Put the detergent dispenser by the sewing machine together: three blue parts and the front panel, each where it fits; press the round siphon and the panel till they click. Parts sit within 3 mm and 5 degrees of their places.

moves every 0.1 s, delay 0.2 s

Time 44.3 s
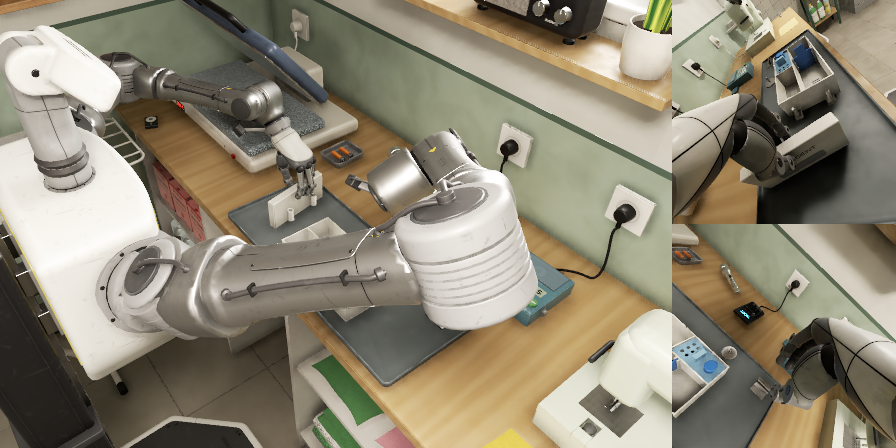C541 R539676435500600501565500576031t515527634i525574635m507575635r489544571e529587337 L476717526501600500425500566016t516466634i526434636m506434635r489456565e373657555

L499491499t501480494r500499498
L499490499t501480494
L499491499t501480494r500498499e503494501
L499495500500500501500t501480494e504495501
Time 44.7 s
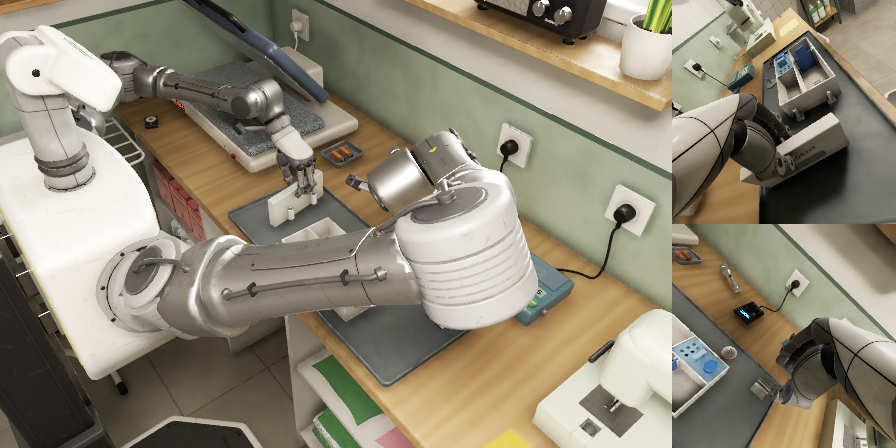C541 R539676436500600501565500576031t515527634i525574635m507575635r489544571e529587337 L476715526501600500425500566016t516466634i526435635m507434635r489455561e373656555

Lt501480494
Lt501480494
Lt501480493
L500497495t501480493
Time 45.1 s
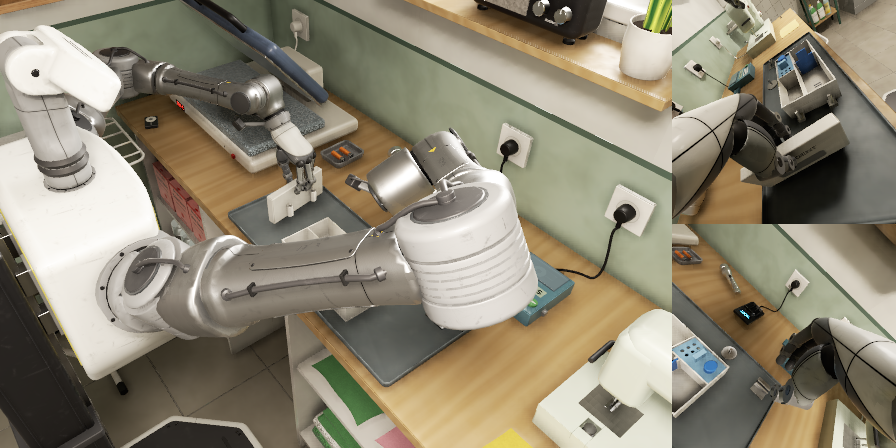C541 R539676435500600501565500576031t515527634i525574635m507575635r489544571e529587337 L476713526500600500425500566016t516466634i526435635m507434635r489453560e373654555

L500495487500502499500t501480493
L501491476500505499500t501480494
L502488465500507500500t501480494
L503486457500509500500t501480494
